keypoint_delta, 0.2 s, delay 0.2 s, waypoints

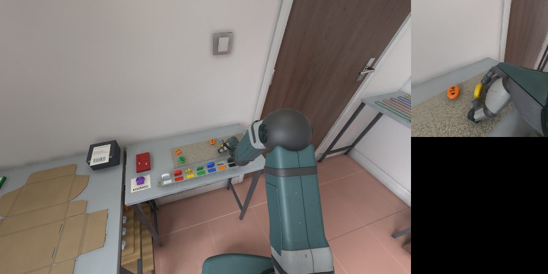R 94 673 635, -56 70 46, 61 -3 79, 29, tips 14 16 107, 16 77 108, 6 43 68. Base. Head 7 44. Camera 683, 0 69 72, 100 0 0

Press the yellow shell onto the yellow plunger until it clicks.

R491481516520531460516530474t501500499i499502500m500500506
